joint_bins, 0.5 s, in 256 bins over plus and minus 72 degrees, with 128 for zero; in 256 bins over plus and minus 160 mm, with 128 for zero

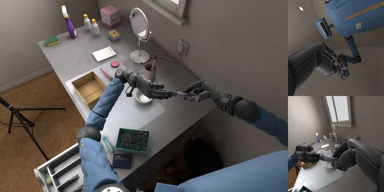R joints 80 31 -60 121 -134 59 -84, 530 47 291, 1 80 -61, 99 9 13, 7, tips 16 34 124, 25 59 125, 6 56 124, -13 42 58. L joints 63 35 -35 79 -26 89 52, 522 129 297, 11 -98 -15, 83 17 -53, 10, tips 17 -31 124, 24 -58 125, 6 -58 125, -13 -42 58. Torso joints 243. Camera 107 182 847, 57 6 -82, 14 -99 2

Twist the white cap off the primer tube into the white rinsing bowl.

128 128 128 128 128 128 128 0 128 128 128 128 128 128 128 128 128 128 128 129 99 147 127 164 161 59 184 0 128 128 128 128 128 128 128 128 128 128 128 128 128
